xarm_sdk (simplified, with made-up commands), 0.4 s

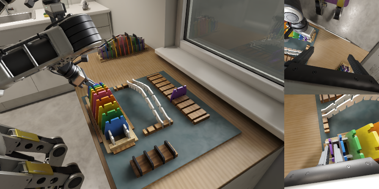R 413 -72 77, 58 -13 -81, -21 -98 1, 15. L 391 104 294, 0 0 -100, 0 100 0, 110. Base. Camera 179 -729 528, 48 63 -61, 77 -64 -5
right.set_servo_cartesian([413.3, -71.7, 77.3, 179.6, -36.3, -12.1])
right.set_gripper_position(120)
left.set_servo_cartesian([390.7, 103.6, 293.7, -180.0, 0.0, -179.9])
left.set_gripper_position(850)
base.move(0.0, 0.0, 0.0)

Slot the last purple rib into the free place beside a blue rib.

right.set_servo_cartesian([415.6, -74.0, 127.1, 179.4, -36.0, -12.0])
left.set_servo_cartesian([390.6, 103.6, 293.6, -180.0, 0.0, -179.9])
base.move(-0.1, 0.1, 0.0)
